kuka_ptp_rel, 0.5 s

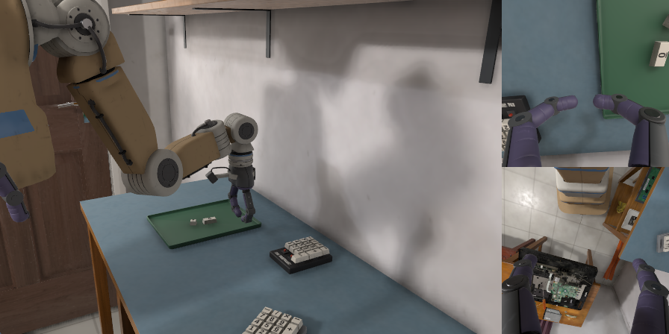R joints 118 -14 -89 90 -84 27 105, 283 26 336, 0 0 -100, 0 100 0, 126, tips 0 -74 146, 0 74 147. L joints 6 18 103 88 -31 -107 -92, 15 658 52, 1 0 -100, -95 33 -1, 18, tips 0 18 130, 0 -17 131. Torso joints 601. Base. Camera 740 -11 514, -68 66 -31, 69 72 0

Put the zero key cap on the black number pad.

R: PTP_REL {A1 -0.03, A2 0.00, A3 -0.13, A4 -0.21, A5 0.03, A6 0.04, A7 -0.23}
L: PTP_REL {A1 -7.50, A2 1.76, A3 15.76, A4 -5.83, A5 -2.64, A6 3.93, A7 -13.28}
